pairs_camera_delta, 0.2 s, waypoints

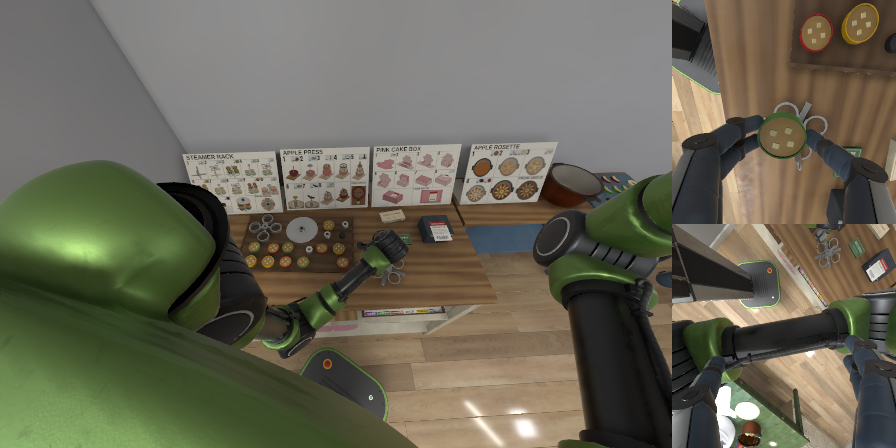R 301 106 177, 0 59 81, 54 -68 49, 126, tips 0 -75 146, 12 74 147, -12 74 147. L 154 136 845, 0 59 81, 4 -81 58, 43, tips 0 30 145, 12 -30 146, -12 -31 146. Base. Head 33 54. Camera 1706, 0 -59 -81

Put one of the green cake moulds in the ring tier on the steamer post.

R: position x=+0 y=+0 z=+0 rotation rx=+0.1 ry=+0.0 rz=+0.0 | L: position x=+67 y=+8 z=-13 rotation rx=+0.0 ry=+4.1 rz=+5.7 grip=-15 thumb thumb_x=+0 thumb_y=-11 thumb_z=-3 index index_x=+0 index_y=+11 index_z=-2 middle middle_x=+0 middle_y=+11 middle_z=-2 | base forward=+0 left=+0 turn_left=+0.0
